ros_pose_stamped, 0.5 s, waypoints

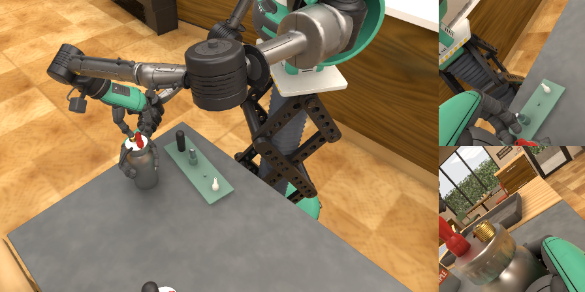R 459 201 92, -28 92 -26, 95 30 1, 48, tips 15 13 123, 21 75 124, 4 78 124, -12 82 121, -27 87 108. L 453 193 228, 1 0 -100, 100 5 1, 14, tips 23 -32 123, 23 -65 126, 6 -58 123, -9 -40 57, -21 -40 53. Base. Camera 355 781 794, -12 -66 -74, -98 18 1
right_pose: {position: {x: 0.4591, y: 0.2012, z: 0.0917}, orientation: {x: -0.469, y: -0.642, z: -0.362, w: 0.486}}
right_gripper: {position: 0.0483}
right_thumb: {thumb_x: 0.0155, thumb_y: 0.0132, thumb_z: 0.1232}
right_index: {index_x: 0.0207, index_y: 0.0755, index_z: 0.1244}
right_middle: {middle_x: 0.0045, middle_y: 0.0776, middle_z: 0.1244}
right_ring: {ring_x: -0.0123, ring_y: 0.0824, ring_z: 0.1209}
right_little: {little_x: -0.0274, little_y: 0.0865, little_z: 0.1084}
left_pose: {position: {x: 0.4534, y: 0.1926, z: 0.2280}, orientation: {x: 0.687, y: 0.726, z: 0.003, w: 0.006}}
left_gripper: {position: 0.0142}
left_thumb: {thumb_x: 0.0229, thumb_y: -0.0322, thumb_z: 0.1235}
left_index: {index_x: 0.0229, index_y: -0.0649, index_z: 0.1259}
left_middle: {middle_x: 0.0055, middle_y: -0.0579, middle_z: 0.1230}
left_ring: {ring_x: -0.0094, ring_y: -0.0402, ring_z: 0.0575}
left_little: {little_x: -0.0214, little_y: -0.0399, little_z: 0.0527}
base: {forward: 0.0000, left: 0.0000, turn_left: 0.000}

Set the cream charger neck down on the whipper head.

right_pose: {position: {x: 0.4594, y: 0.2008, z: 0.0901}, orientation: {x: -0.470, y: -0.641, z: -0.360, w: 0.488}}
right_gripper: {position: 0.0336}
right_thumb: {thumb_x: 0.0176, thumb_y: 0.0538, thumb_z: 0.1133}
right_index: {index_x: 0.0203, index_y: 0.0536, index_z: 0.1203}
right_middle: {middle_x: 0.0048, middle_y: 0.0629, middle_z: 0.1196}
right_ring: {ring_x: -0.0117, ring_y: 0.0747, ring_z: 0.1199}
right_little: {little_x: -0.0275, little_y: 0.0853, little_z: 0.1087}
left_pose: {position: {x: 0.4526, y: 0.1851, z: 0.2573}, orientation: {x: 0.325, y: 0.945, z: 0.009, w: 0.036}}
left_gripper: {position: 0.0484}
left_thumb: {thumb_x: 0.0161, thumb_y: -0.0158, thumb_z: 0.1240}
left_index: {index_x: 0.0240, index_y: -0.0789, index_z: 0.1257}
left_middle: {middle_x: 0.0061, middle_y: -0.0786, middle_z: 0.1255}
left_ring: {ring_x: -0.0104, ring_y: -0.0401, ring_z: 0.0653}
left_little: {little_x: -0.0209, little_y: -0.0389, little_z: 0.0586}
base: {forward: 0.0000, left: 0.0001, turn_left: 0.000}
